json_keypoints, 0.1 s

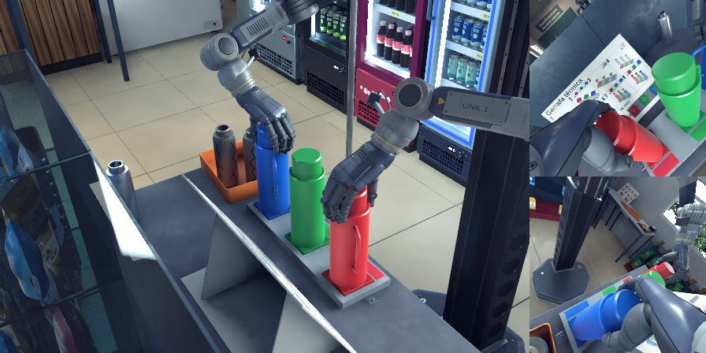R 471 -189 205, 0 -1 -100, -54 84 -1, 67, tips 14 5 125, 22 88 125, 4 88 125, -12 82 122, -27 83 109. L 455 110 206, 0 1 -100, -99 14 1, 67, tips 15 -8 125, 21 -91 125, 3 -90 125, -12 -84 122, -27 -85 109. Base. Camera 955 801 844, -35 -75 -55, -89 45 -6
{"right": {"points": [470.4, -188.7, 325.4, 494.4, -226.3, 205.7, 447.2, -152.6, 205.0], "thumb": [14.2, 5.2, 124.8], "index": [22.4, 87.7, 125.3], "middle": [4.5, 87.6, 125.3], "ring": [-12.3, 81.6, 121.6], "little": [-27.4, 82.9, 109.3]}, "left": {"points": [455.9, 109.8, 326.2, 412.0, 116.4, 206.5, 498.6, 104.5, 206.0], "thumb": [15.4, -7.9, 124.8], "index": [20.8, -90.6, 125.3], "middle": [3.4, -90.1, 125.3], "ring": [-12.2, -84.1, 121.6], "little": [-27.4, -85.4, 109.1]}, "base": [0.0, 0.0, 0.000]}

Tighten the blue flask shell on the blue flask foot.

{"right": {"points": [470.9, -189.0, 324.5, 476.9, -225.2, 204.6, 465.0, -153.4, 204.4], "thumb": [18.5, 57.5, 111.7], "index": [20.5, 55.6, 120.3], "middle": [4.4, 69.0, 122.0], "ring": [-12.3, 81.9, 121.5], "little": [-27.4, 82.5, 109.3]}, "left": {"points": [455.0, 109.4, 324.9, 423.9, 129.2, 205.0, 485.5, 90.2, 204.7], "thumb": [19.4, -59.6, 108.8], "index": [20.1, -57.4, 120.6], "middle": [4.2, -71.6, 122.4], "ring": [-12.2, -84.4, 121.6], "little": [-27.4, -85.3, 109.1]}}
